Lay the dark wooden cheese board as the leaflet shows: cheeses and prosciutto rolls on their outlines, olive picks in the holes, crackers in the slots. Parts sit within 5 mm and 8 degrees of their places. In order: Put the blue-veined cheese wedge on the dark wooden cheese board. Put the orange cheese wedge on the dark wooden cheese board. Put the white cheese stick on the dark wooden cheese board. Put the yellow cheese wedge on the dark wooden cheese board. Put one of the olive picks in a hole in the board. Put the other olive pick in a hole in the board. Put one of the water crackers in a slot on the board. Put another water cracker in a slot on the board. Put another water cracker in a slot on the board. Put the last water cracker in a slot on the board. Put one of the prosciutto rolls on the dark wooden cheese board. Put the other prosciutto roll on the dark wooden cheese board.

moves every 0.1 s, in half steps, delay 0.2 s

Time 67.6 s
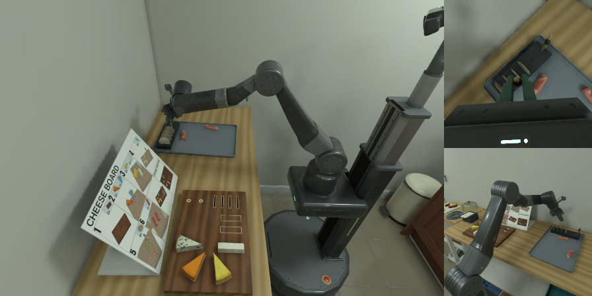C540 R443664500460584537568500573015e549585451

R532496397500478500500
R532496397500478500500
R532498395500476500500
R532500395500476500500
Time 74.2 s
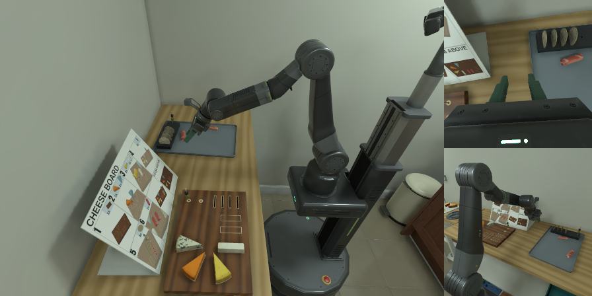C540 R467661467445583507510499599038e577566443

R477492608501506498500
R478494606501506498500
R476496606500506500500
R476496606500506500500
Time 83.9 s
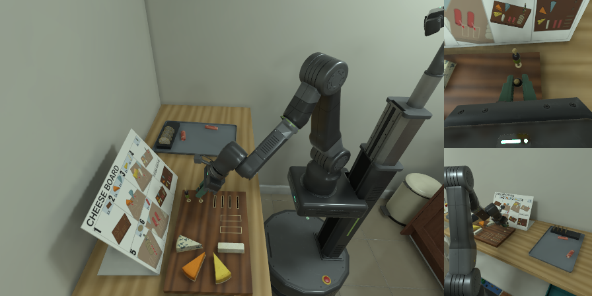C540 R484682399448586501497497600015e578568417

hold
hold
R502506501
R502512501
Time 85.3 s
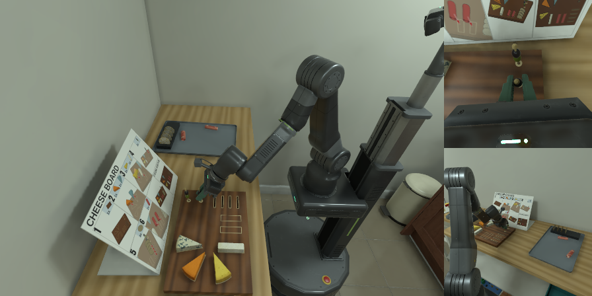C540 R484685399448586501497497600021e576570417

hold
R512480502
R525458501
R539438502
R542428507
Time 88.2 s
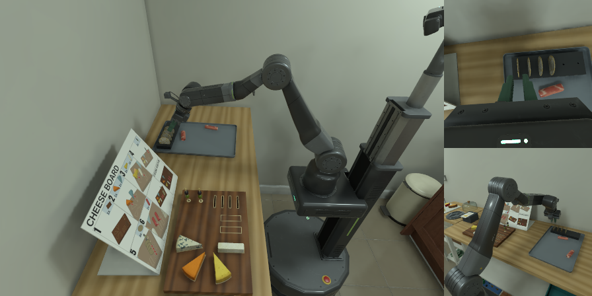C540 R443670489448586504508500600017e552583454

hold
hold
hold
hold
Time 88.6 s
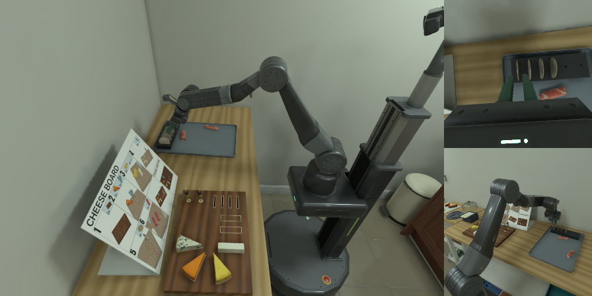C540 R442672489448585504508500600017e551584454

R503500497
hold
R503498497
hold
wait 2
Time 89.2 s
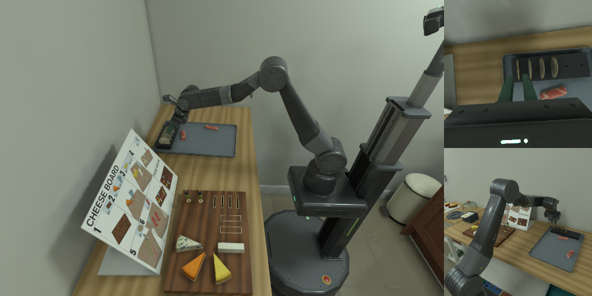C540 R442672488448585504508500600017e551583454

R494512500
R485526502
R481534500
R481532500
R481532500
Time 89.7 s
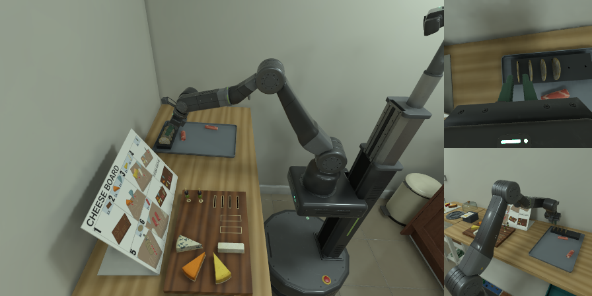C540 R439677489448585504508500600017e548587455

R481532500
R483526501
R489522501
R494510500
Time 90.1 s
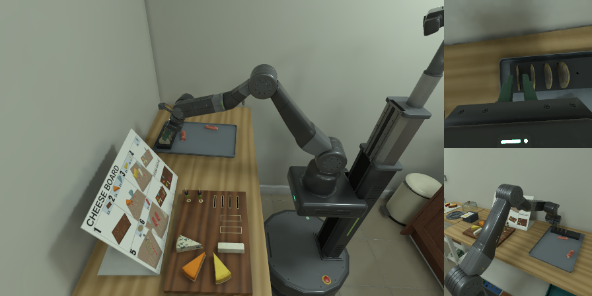C540 R435683489448585504508500600017e544591455

hold
R502498499
R502498499500500500489
hold
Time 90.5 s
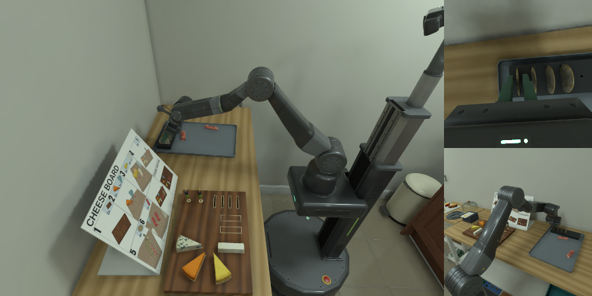C540 R434686489448585504508500600017e541594456

hold
hold
hold
hold
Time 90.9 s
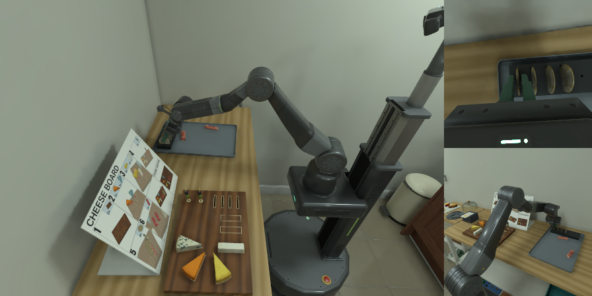C540 R434686489448585504508500600003e541594456

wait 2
R502478499
R502456499
R506444495500498500500
R509444490500496500500
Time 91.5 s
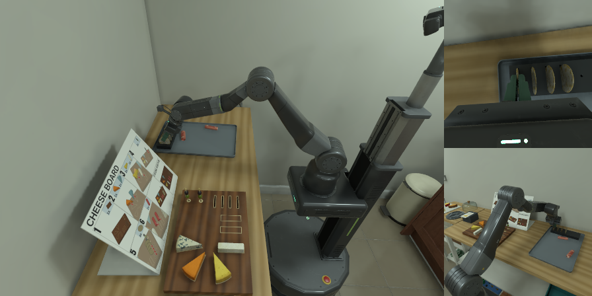C540 R434684489448585504508500600003e542593456

R525452474500488500500
R545466455500478500500
R566480434500468500500
R581490418500460500500
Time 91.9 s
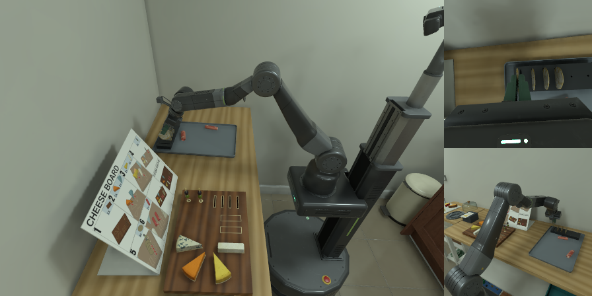C540 R436673487448585502504500600003e547587454

R593494409500456500500
R595496408501454498500
R594496403501452498500
R591498402500450500500
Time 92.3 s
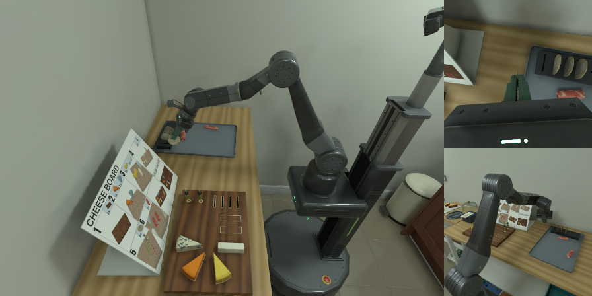C540 R456670467450585485472500596003e564574449

R590498398498448499500
R587498395499446498500
R580500390501444498500
R574502389501442498500
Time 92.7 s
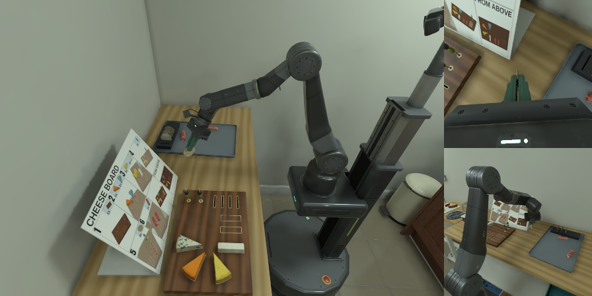C540 R475670446459585468438500579003e575567444

R566504386499440498500
R560504387498440499500
R555504389498442499500
R549506396500444500500
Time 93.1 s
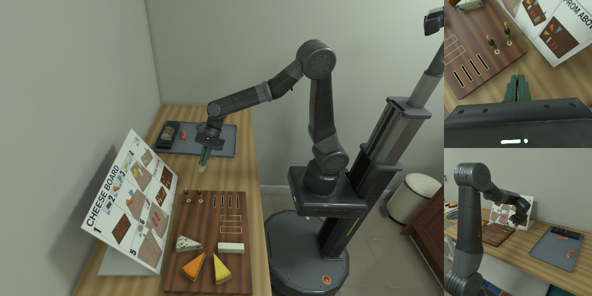C540 R490670421477586454411500545003e579565438

R538516416501454498500
R529526438499466498500
R517534465498480499500
R508534488
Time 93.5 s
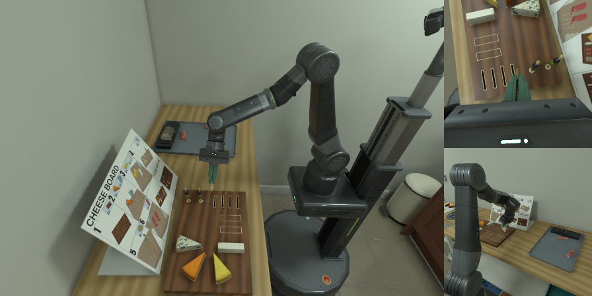C540 R499673401495586449400500509003e576567431

R504520499
hold
R502500501
hold
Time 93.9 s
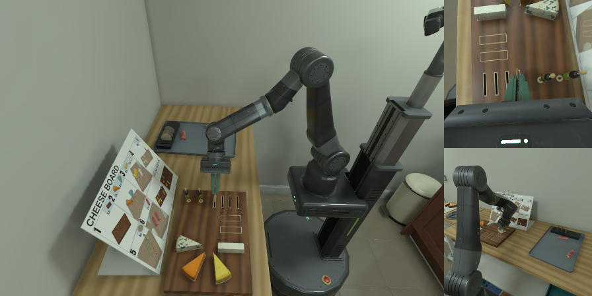C540 R501679398499586448400500503003e574568430

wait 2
R501498502
hold
R501498502
hold
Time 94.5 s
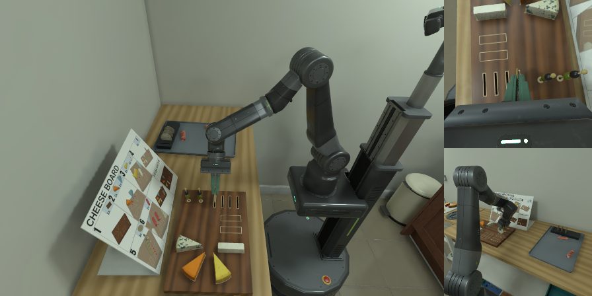C540 R501679398498586448400500503003e573568430

hold
R502502499
R503504497
R502508499
R502508501
